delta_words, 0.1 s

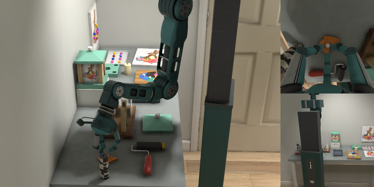R -146 922 1235, -1 100 1, 55 0 83, 25, tips 0 -21 152, 18 10 153, -18 10 152. Base. Camera 974, -1 48 88, 100 1 0

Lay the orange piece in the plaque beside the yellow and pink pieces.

R left 1 down 1 away 1 tipaway 0 open 1t500501500i500500500m500500500 B500500500
